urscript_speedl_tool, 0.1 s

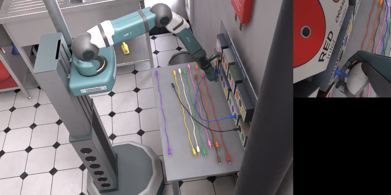R 243 1250 1189, 45 58 67, 2 75 -66, 0, tips 16 36 106, 18 58 108, 7 45 63. Camera 1359, -10 76 64, 99 13 0

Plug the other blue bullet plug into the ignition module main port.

speedl(in_tool([-0.009, 0.002, -0.007, 0.01, -0.04, 0.00]), a=5)
rq_move(241)
set_thumb([-0.002, -0.024, 0.000])
set_index([-0.006, 0.024, 0.001])
set_middle([0.000, 0.000, 0.000])
